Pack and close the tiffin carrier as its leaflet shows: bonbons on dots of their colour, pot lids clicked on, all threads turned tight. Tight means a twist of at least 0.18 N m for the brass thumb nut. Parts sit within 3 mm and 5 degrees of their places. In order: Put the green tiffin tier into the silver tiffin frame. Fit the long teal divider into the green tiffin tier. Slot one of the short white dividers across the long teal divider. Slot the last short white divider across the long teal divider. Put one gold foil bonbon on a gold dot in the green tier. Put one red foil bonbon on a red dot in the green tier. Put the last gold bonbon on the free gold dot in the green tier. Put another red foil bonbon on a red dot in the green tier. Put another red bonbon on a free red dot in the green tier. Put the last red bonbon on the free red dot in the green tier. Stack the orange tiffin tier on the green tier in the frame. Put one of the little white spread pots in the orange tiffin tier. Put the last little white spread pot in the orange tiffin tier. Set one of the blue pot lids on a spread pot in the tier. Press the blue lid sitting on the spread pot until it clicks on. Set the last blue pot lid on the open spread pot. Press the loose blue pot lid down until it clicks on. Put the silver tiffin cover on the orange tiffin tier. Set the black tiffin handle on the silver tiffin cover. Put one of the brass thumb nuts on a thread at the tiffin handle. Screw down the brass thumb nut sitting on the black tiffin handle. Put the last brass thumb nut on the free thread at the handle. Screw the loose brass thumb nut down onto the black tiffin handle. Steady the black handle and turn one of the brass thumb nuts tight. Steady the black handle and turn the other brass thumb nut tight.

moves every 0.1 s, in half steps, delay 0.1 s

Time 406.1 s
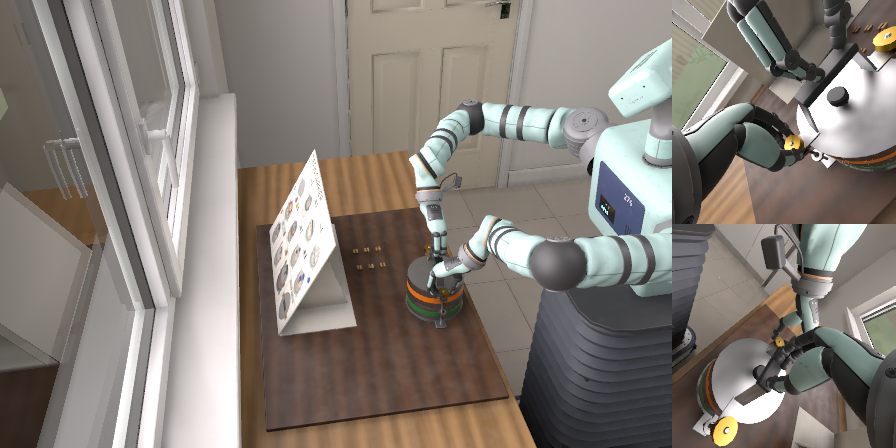C538 R546746539499600500506500400021t512522605i520556606m505554605e579704624 L547759514500600500600500495015t517476604i520446605m504452603e581681447

Rt502503500i500501500 Lt496471488m501506497
Ri500499500
Rt502504499
Ri500498500 L498498502500504500500t495471488
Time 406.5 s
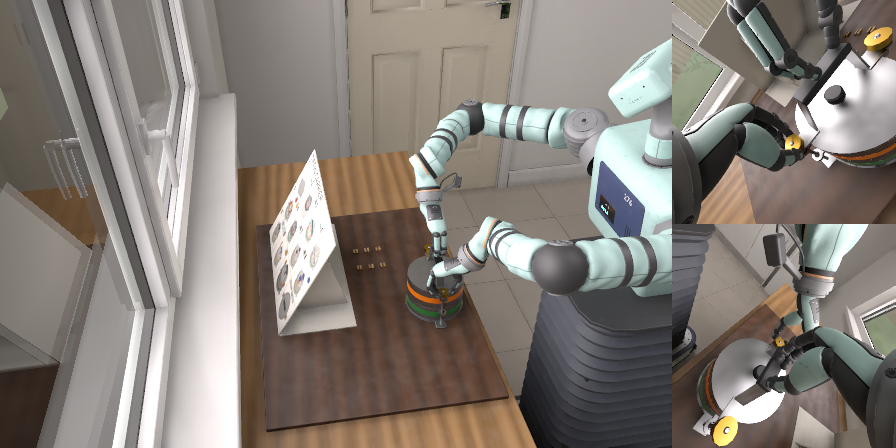C538 R546746539499600500506500400021t512522605i520557606m505554605e579704624 L547759514500600500600500491015t517476604i520446605m505451603e582681446

Rt502505499 L496498502500516500500
Rt502506499i499497500 L496498502500530500500
Rt502507499 L498498502502538500500
L498498502502536500500e508500475
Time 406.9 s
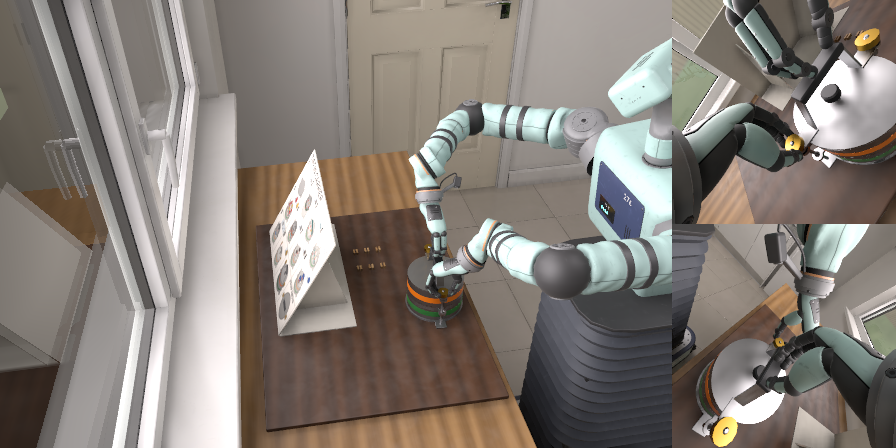C538 R546746539499600500506500400021t512522605i520556606m505554605e579704624 L547759514500600499597500477016t515476604i520446605m505451604e583683442

Rt502507499i499496499 L498498502500522500500
Rt502507499 L498498502500510500500t496472488
hold
Lt500472488i497519494m499509497
